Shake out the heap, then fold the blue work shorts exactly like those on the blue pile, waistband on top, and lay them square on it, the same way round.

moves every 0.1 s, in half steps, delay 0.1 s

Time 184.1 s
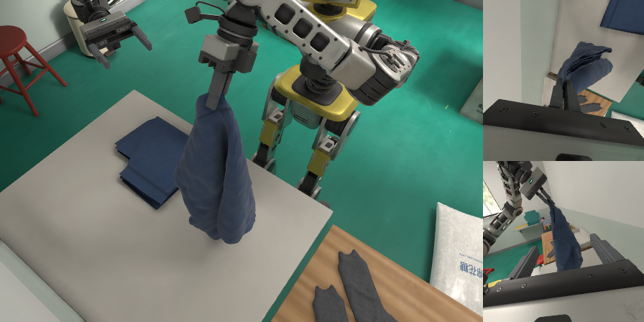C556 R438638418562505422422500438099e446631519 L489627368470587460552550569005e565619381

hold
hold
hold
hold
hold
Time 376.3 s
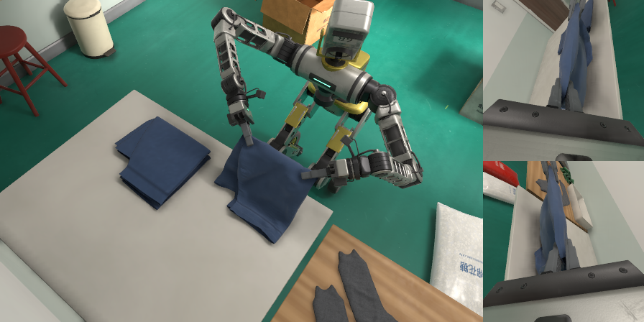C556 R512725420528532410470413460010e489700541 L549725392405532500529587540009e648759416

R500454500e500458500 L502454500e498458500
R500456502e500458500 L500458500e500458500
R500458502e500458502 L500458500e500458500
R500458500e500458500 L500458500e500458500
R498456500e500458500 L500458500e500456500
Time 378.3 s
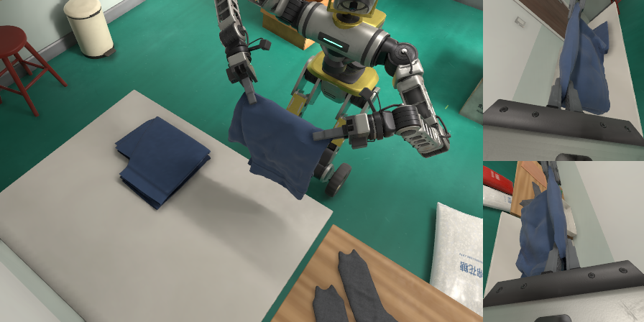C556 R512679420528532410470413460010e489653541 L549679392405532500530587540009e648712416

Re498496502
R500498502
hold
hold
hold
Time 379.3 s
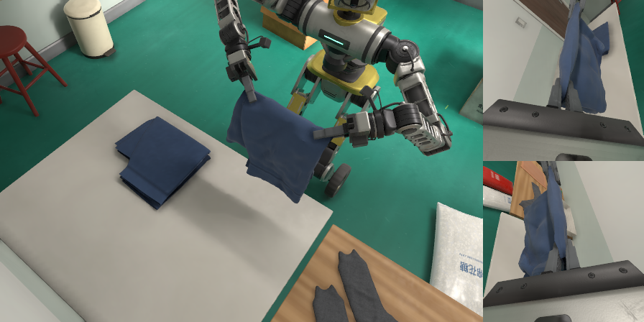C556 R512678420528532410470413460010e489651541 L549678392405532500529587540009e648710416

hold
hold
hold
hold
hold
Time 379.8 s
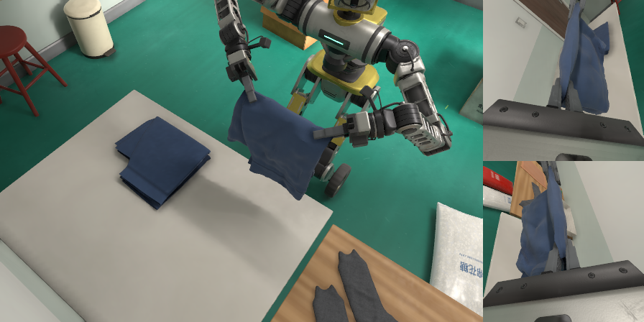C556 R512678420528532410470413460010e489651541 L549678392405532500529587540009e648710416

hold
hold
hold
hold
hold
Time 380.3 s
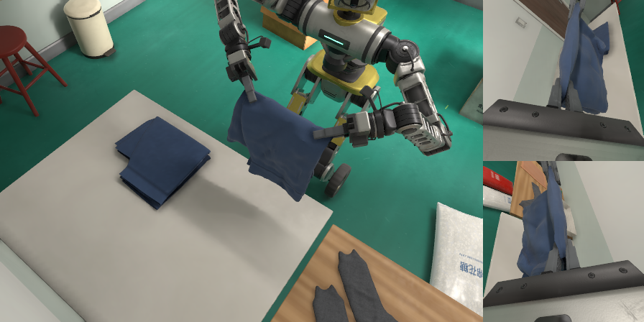C556 R512678420528532410470413460010e489651541 L549678392405532500529587540009e648710416

hold
hold
hold
hold
hold
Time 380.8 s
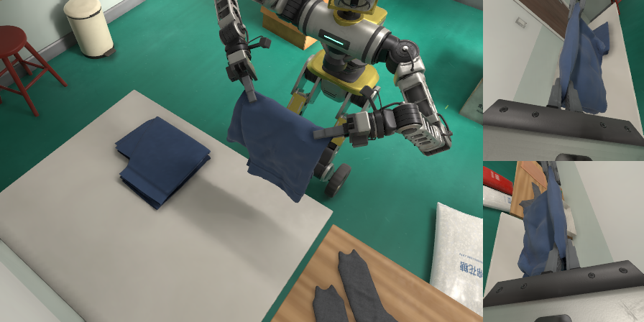C556 R512678420528532410470413460010e489651541 L549678392405532500529587540009e648710416

B501500499
B501500494
B501500484
B501500473
R498498502 B502500462
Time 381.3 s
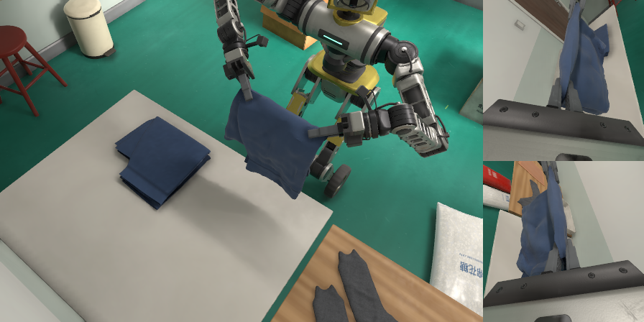C556 R508678423525532409469413461010e489651543 L545678393405532504531587539009e645710415

L498500502 B503500453
R498500502 B504500445
R498500502 B504500438
B504500432
R500498502 L500498500500502500500 B505499428
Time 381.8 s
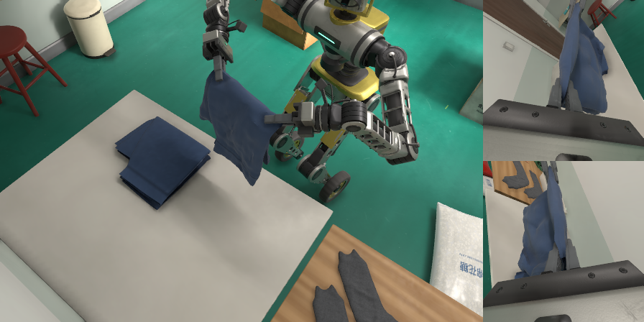C556 R486678443506532405461413468010e492651563 L516678407408532523538587532009e621710407

R500498502 B505499425
B505500423
B504500423
L502498500 B504500425
B505500428
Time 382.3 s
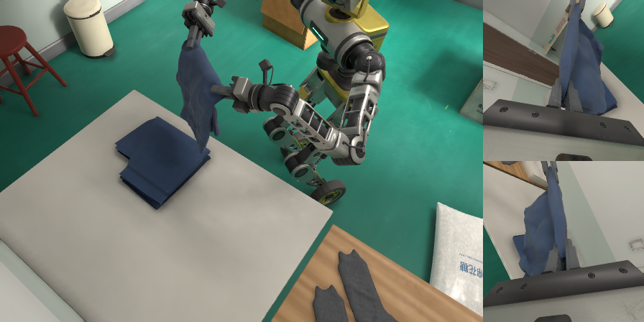C556 R463678478478532408454413481010e504651591 L481678435419532549546586520009e582710405

B505500433
B504499439
B503499447
B502500455
L502500496 B502500464
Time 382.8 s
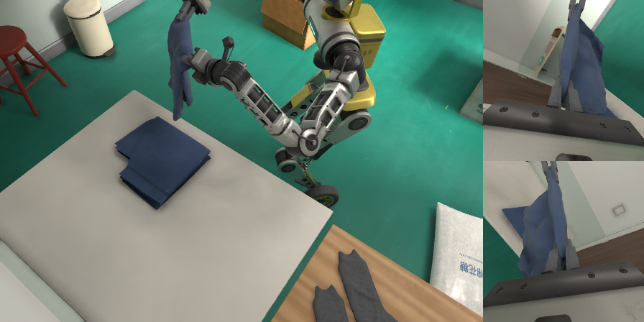C556 R453678510457532415451413492010e520651612 L460678465433532567550586508009e549710412

B502500475
R500500498 B501500486
R500500496 L502500496500498500500 B502500495
B509500499
B522500500
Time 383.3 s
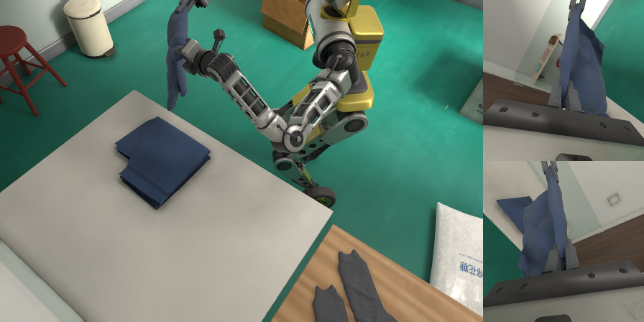C556 R451678519451532419450413496010e526651617 L455678473437532571550587505009e539710415

B536500500
B547500500
B554500500
B559500500
B560500500
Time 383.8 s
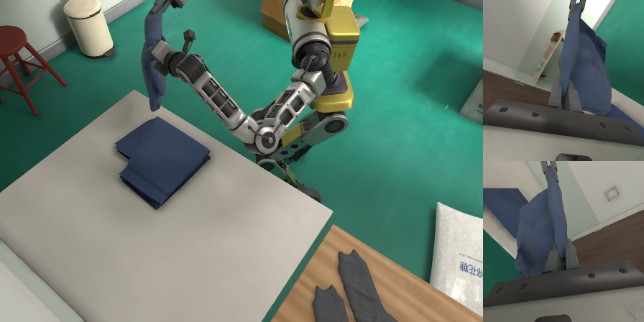C556 R428678518451532419450413496010e505651616 L432678471437532571550586505009e519710414

B558500500
B553500500
B545500500
B534500500
B521500500
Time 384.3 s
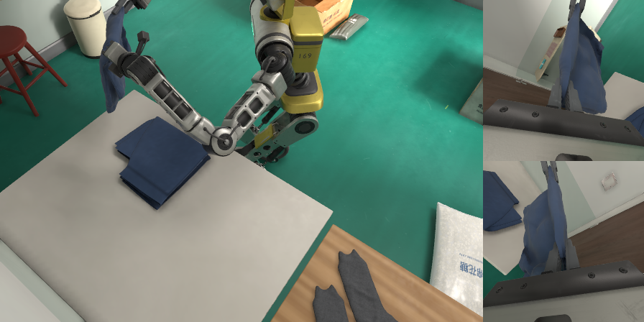C556 R398678516452532419450413496010e475651614 L402678469437532571550586505009e488710412

B508500501
B501500507
B500500517
B502500529
R500500498 L500500496 B503500540
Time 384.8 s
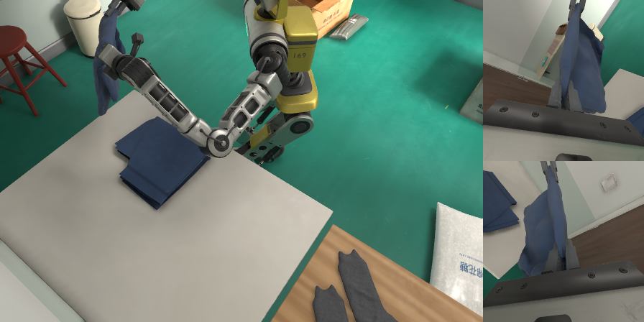C556 R395678511454532417451413494010e467651612 L401678465435532569550586507009e485710410

B504500551
R502498498 B505501559
R500500498 L500500498 B506501566
R500500498 B506500571
B505500574
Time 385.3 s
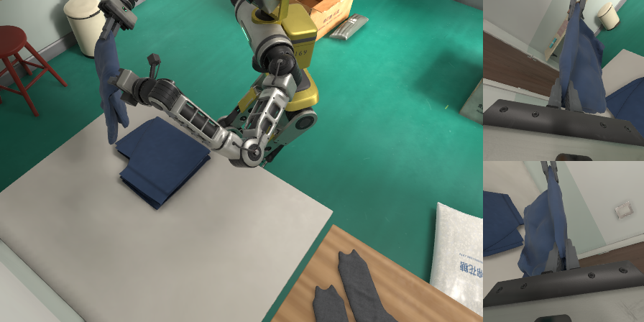C556 R399678479474532409453413483010e449651595 L415678435421532553547586518009e507710402

L502498500 B505500575
B505500574
B505500572
B505501567
B505501560
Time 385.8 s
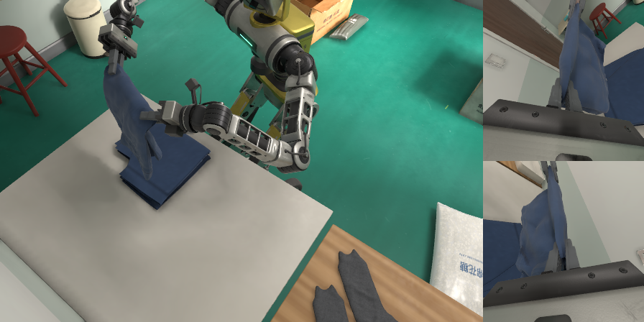C556 R415678441500532405460413471010e429651567 L442678404410532528540586530009e540710398

L500500500 B504500551
B503500541
R498498504 B502500531
L498500502 B501500520
hold
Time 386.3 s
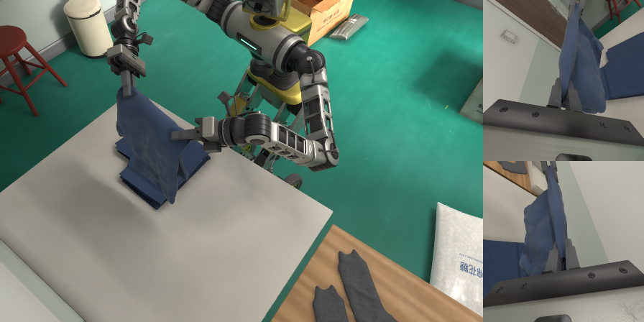C556 R428678422516532407465413464009e421651546 L462678390406532513535586536009e562710400

R498498504 L498498502
hold
hold
hold
hold
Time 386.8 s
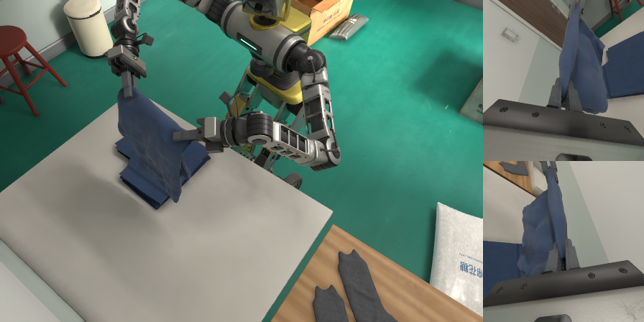C556 R429678422517532407465413464009e421651545 L462678390406532513535586537009e563710401

L500500500
hold
hold
hold
hold
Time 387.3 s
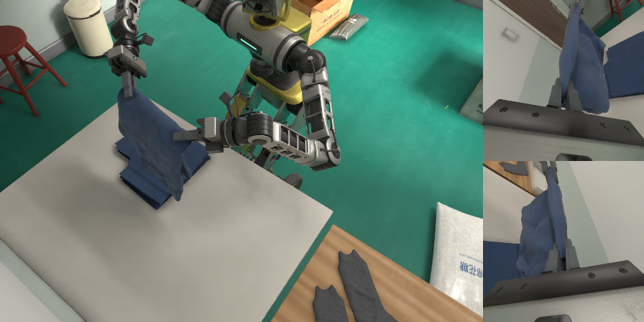C556 R429678422517532407465413464009e421651545 L462678390406532512534586537009e563710401

hold
hold
hold
hold
hold
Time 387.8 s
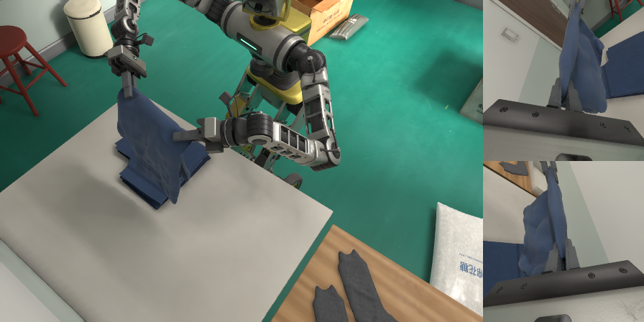C556 R429678422517532407465413464009e421651545 L462678390406532512534586537009e563710401

hold
hold
hold
hold
hold
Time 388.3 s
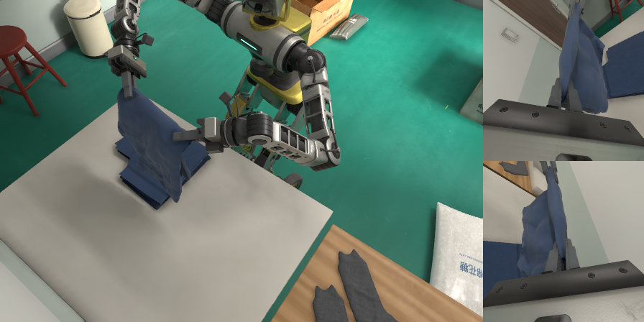C556 R429678422517532407465413464009e421651545 L462678390406532512534586537009e563710401

hold
R486500507 L489498509500498500500
R469500512500498500500 L475500520
R453502519500494500500 L462502530500496500500
R444506522500494500500 L456504533500494500500
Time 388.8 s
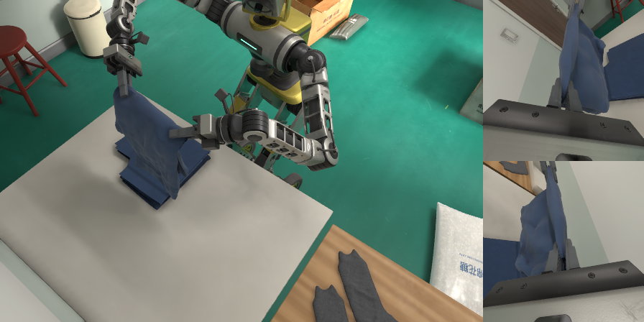C556 R424678424518532407466413464009e419653546 L458678392406532511534586537009e561710401

R444508522500494500500 L454506531500494502500
R449510519500494500500 L458508527500494502500
R455512513500494500500 L462510524500494500500
R461512512498494500500 L467512518500494500500
R467514508498494502500 L471514512500494502500
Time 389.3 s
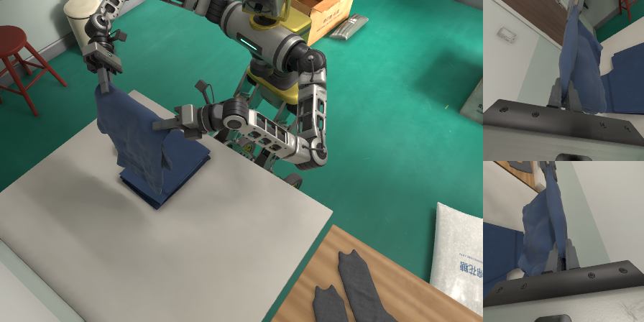C556 R410681429524532408468414461009e414664550 L447681400406532506532586539009e553710401

R472518504500494502500 L477518509500494500500
R478520499500494500500 L482520503500494500500
R484522493500496500500 L486522495
R489530491502498500500 L491530491502498500500
R491538491502498498500e497512484 L493538490
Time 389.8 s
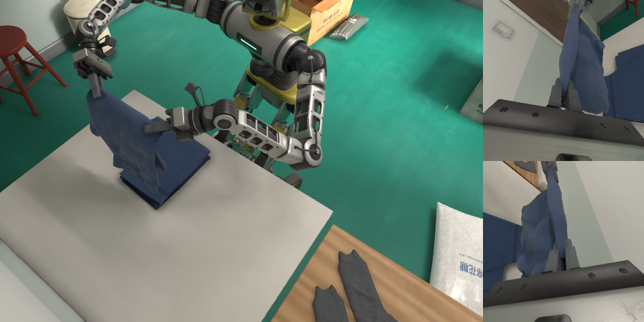C556 R404686429528532410470413460009e411671547 L441687401405532502530586540009e550712402

R495536492e499510490 L495536492
R498528494e498512496 L498528494502498498500
R500514498e498508498 L500514496
Re500502502 L500504498500500500500
R500500500 L502500500
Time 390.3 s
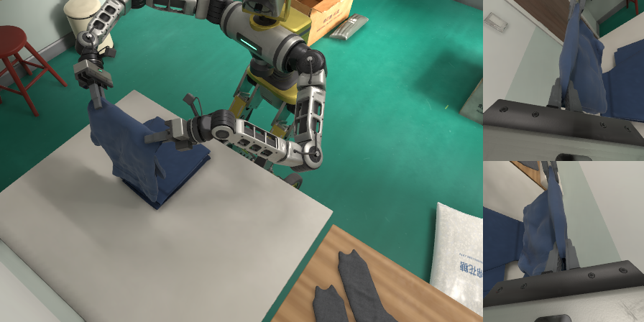C556 R403694427529533410470414459009e410674545 L440694399406533501531586542009e551716403

hold
hold
hold
hold
hold
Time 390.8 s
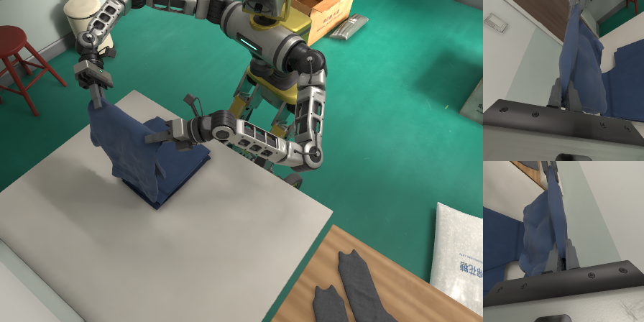C556 R403694427529533410470414459009e410674544 L440694399406533501531586542009e551716403

hold
hold
hold
hold
R496500498 L496500496
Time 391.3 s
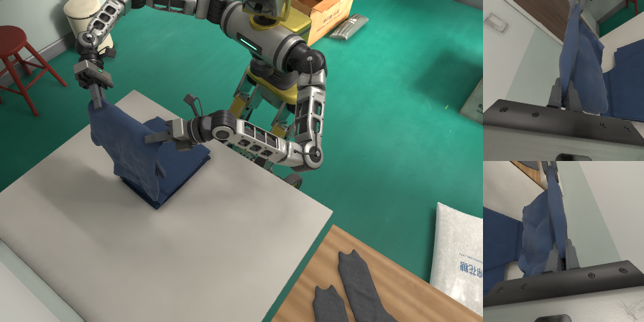C556 R403694427529533410470414459009e410674544 L440694399406533501531586542009e551716403

R493502492502502500500 L493502492
R491506487 L491506487
R491510487500500500500 L493508488
R491512489 L493510490
R492514493 L495514492
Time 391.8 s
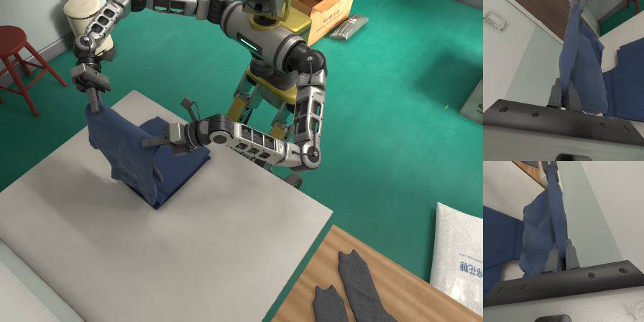C556 R400696424528533410469414458009e411675541 L438695397406533502531586541009e550716403

R496516496 L498516496
R498516498 L500518498
R502516502 L502516500
R504514506 L506514504
R507512512500500500500 L509514511
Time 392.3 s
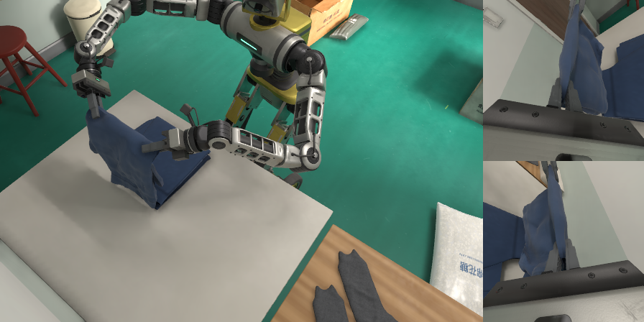C556 R400700424528533410469414459009e410678540 L437700396406533501531586541009e550719404

R511512515 L511512515
R509512515 L511510515
R509514513 L509512513
R507516510 L507514508
R505516510502500498500 L507516508
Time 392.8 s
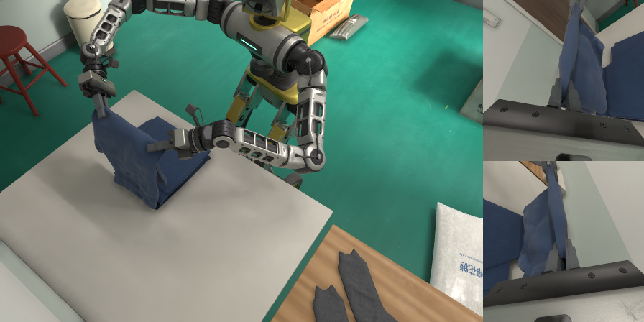C556 R403704427528533410469414458009e409679544 L440704399406533501531586541009e554721405

R505516508 L506518506502500498500
R504518506 L506518506
R502516504 L504516504
R502510502 L502510502
R502504502502500500500 L502504500
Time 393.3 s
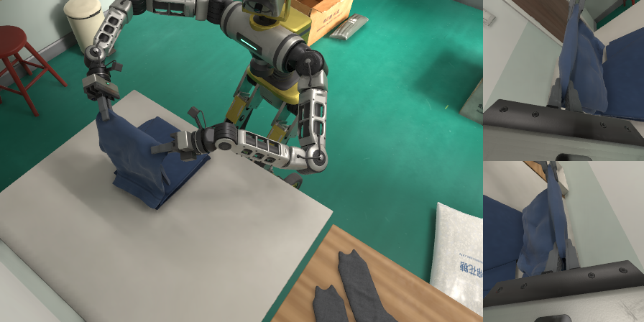C556 R404709429529534410468415458009e409681546 L441709401406534502531585542009e557723405

hold
hold
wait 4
L502498502
hold
hold
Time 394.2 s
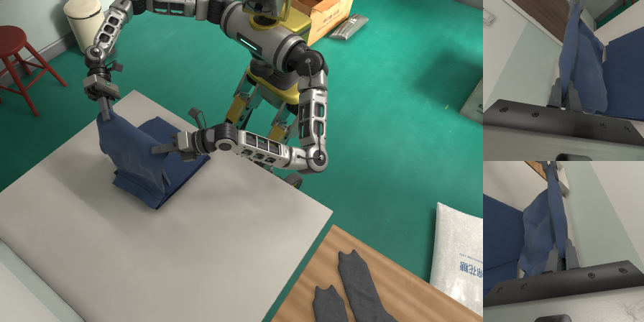C556 R404709429529535411468416457009e409681546 L441709401406534502531585542009e557723405

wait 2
R500498502
hold
R500502500 L500502500
R500506500 L500506500
R502512502498500500500 L500512500502500500500
R502516502 L502518500
R502518504 L502520502
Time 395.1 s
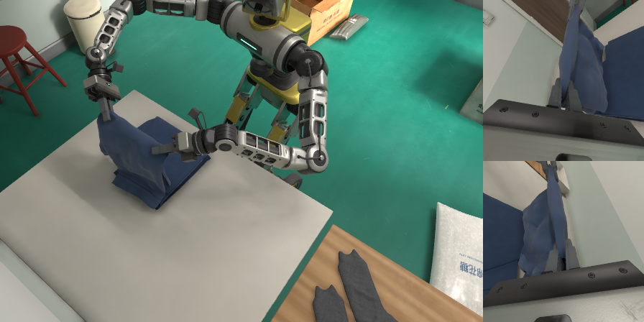C556 R404710429529534411468415457009e409682547 L441710401406534502531585543009e557724406

R502518504 L502518502
R504516506 L504516504
R505514508498498500500 L505516508
R509514513 L507514510
R509514515 L509512513
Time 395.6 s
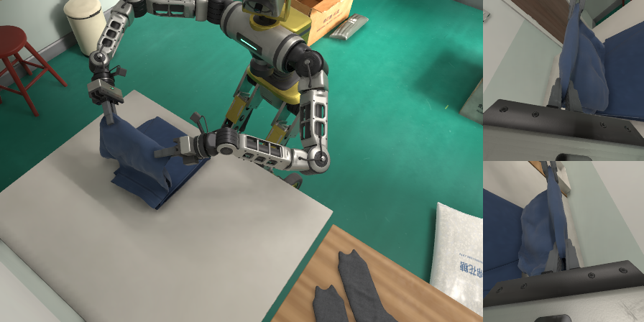C556 R405715430529534410468415458009e408686548 L442715402406534502531585543009e560726407

R511510515502500500500 L511510515
R511508515 L513508515502500498500
R513506515 L513506515
R511506517500500498500 L511506515
R511506517502500498500 L511506517502500500500
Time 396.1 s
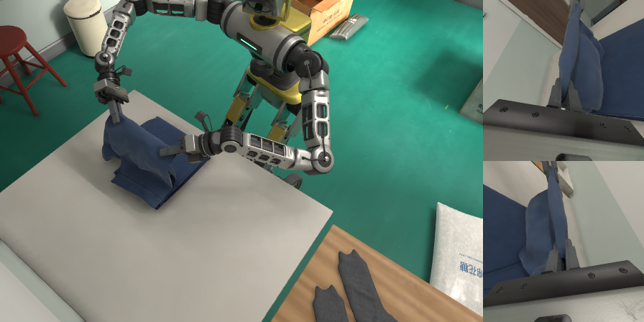C556 R408718434529534411468415457009e408686553 L445718406406535502532584543009e563728408

R511506515 L513506515
R511506515e501494514 L511508513
R509510515e501496514 L509510513
R509512513 L509512513
R509514513 L509512513
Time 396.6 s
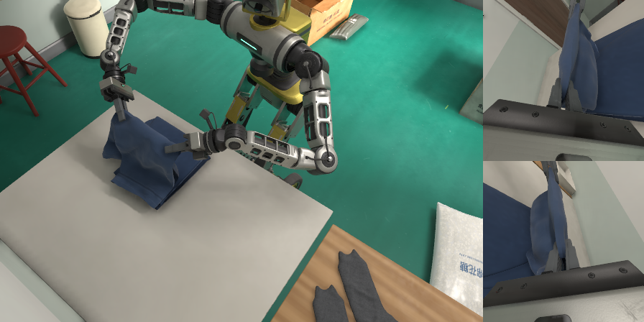C556 R411720439529535411468416456009e408686557 L448720410406535503532584544009e566729408

R507512510 L509512511
R506510506 L508510507
R504508504 L504506504
hold
hold
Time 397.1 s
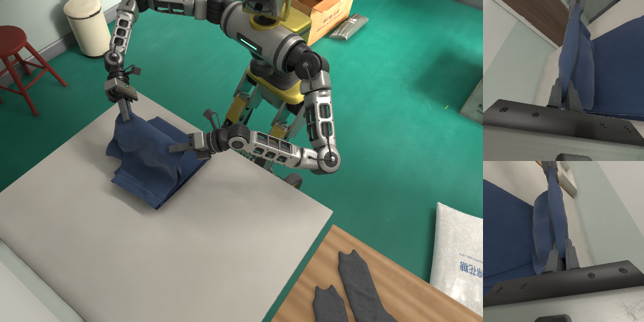C556 R413723441530535411468416456009e408687559 L450723413406535503532584544009e569730410

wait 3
R502502504 L504504502
R505508508 L506508506
R509514513 L509512513
R511516515500500498500 L511516515502500498500
R511516515 L513518517
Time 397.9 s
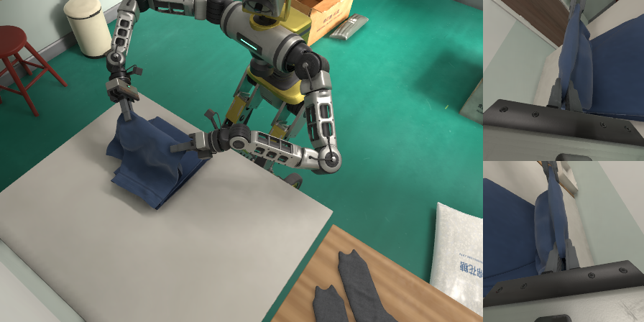C556 R414725443530535411468416456009e408688561 L451725415406535503532584544009e570731410

R511518515502500500500 L513518517
R511518517 L513518517
R513518517 L511518515
R511518517 L511518515500500498500
R511518515500500498500 L513520515
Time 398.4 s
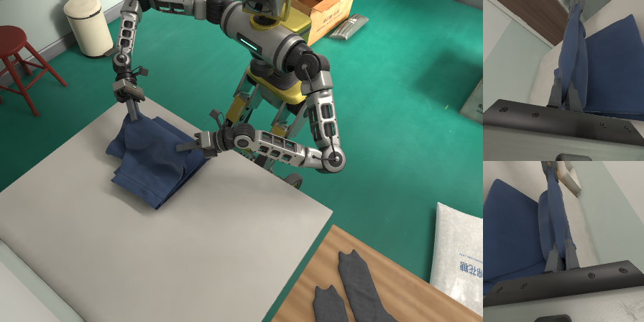C556 R417730447530535411467417456009e409691565 L455730419406535503533583544009e574733412

R511518515 L513520517
R511520517502500500500 L511518517502500500500
R511518517502500500500 L511518515
R511518515 L513518515502500498500
R511520515 L513520515
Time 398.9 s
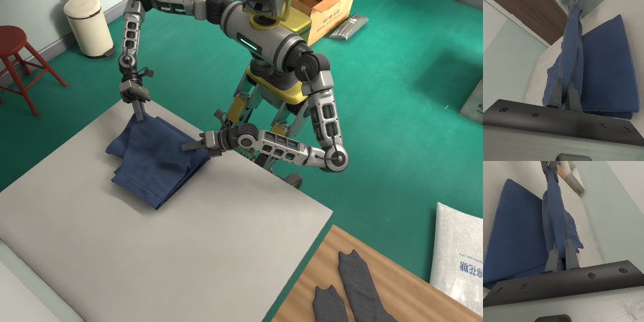C556 R420735451530536412466417455009e409693568 L458735424407536503534583545009e578736415

R511520517 L511520515
R513518517502500498500 L511518515
R511518515 L511518515
R511520515 L513520515502498500500
R511518515 L513520517
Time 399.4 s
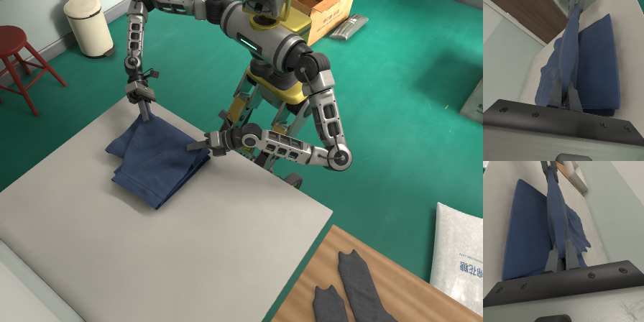C556 R424741456530537412465418454009e410696572 L461741428407537503534582545008e582738418

R511518517 L511518517
R511518515 L511518515
R509516513 L509514511
R505510508 L506510506
R504506504 L504506504
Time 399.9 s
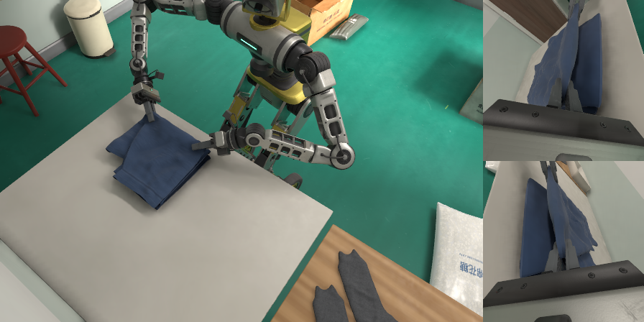C556 R427746460530537412466418454009e411699575 L464746432407537503534582546008e585740421

hold
hold
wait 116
L500500500
R502502502 L502502500
R504504502 L504504502
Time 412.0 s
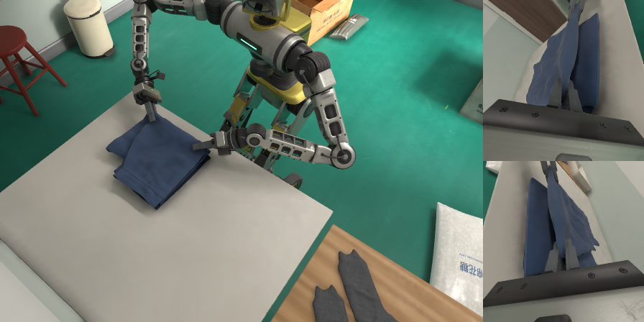C556 R427746460530537412466418454009e412699576 L465746432407537503534582546008e586740422

R506506504 L506506504502500498500
R508506507 L508506505
R510508507502500500500 L510508505
R510508505 L510508507500502500500
R508508505 L510508507
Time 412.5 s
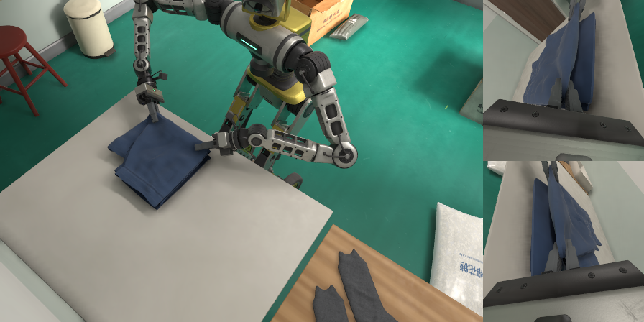C556 R429748462530537412465419453009e412700576 L467748433407538503535581547008e588740423

R508508507 L510508507
R509508509500500498500 L510508507502500498500
R510508507502500498500 L510508507
R506506504 L508506505
R506504504 L506504504
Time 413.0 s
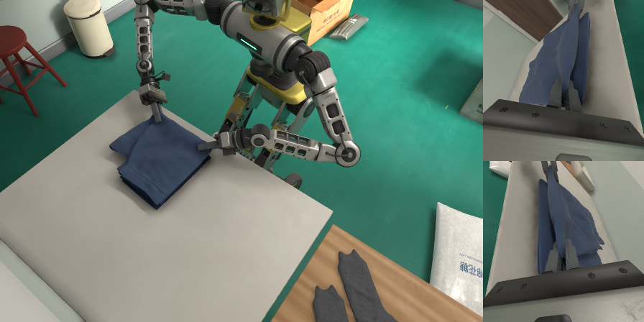C556 R432750463530538413465419453009e412701577 L469750435408538504536581547009e590740424

hold
hold
R500502500
hold
hold
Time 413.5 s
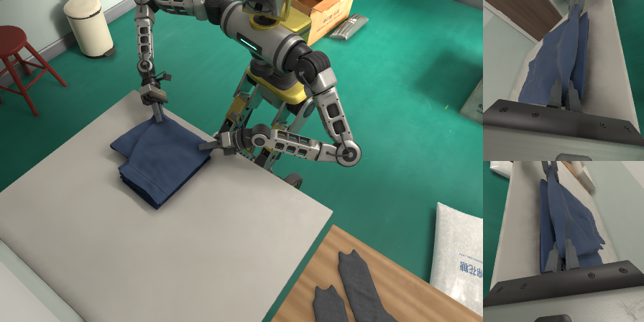C556 R432751464530538413465419453009e412701578 L469751436408538504536581547009e591740424

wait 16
R498500500500500500518 L500502500502500500518
hold
Re502508502 L498500500500498500500
R498500500 L498500500
R498502500500498500500
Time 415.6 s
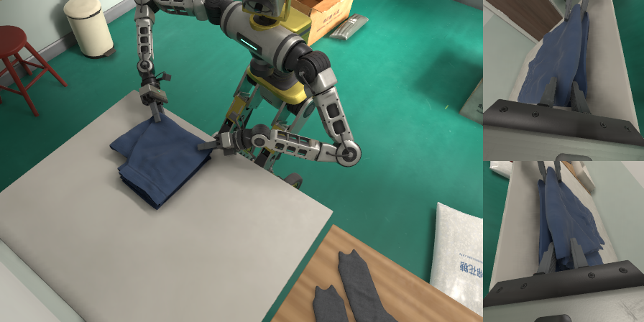C556 R432751463530538413465419453027e413702578 L469751436408538504535581547026e591740424

L498500500
R498502500 L498502500
hold
R498500504 L504500500
R497500508 L508500499
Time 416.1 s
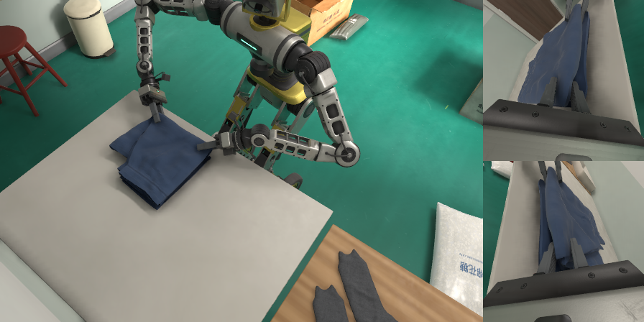C556 R431751463531538413465419453027e413703578 L469751436408538504535581547026e590741425

R495500512 L512500499
R493500516 L516500499
R493500516 L518500499
R493500516 L518500497
R493500516 L518500497
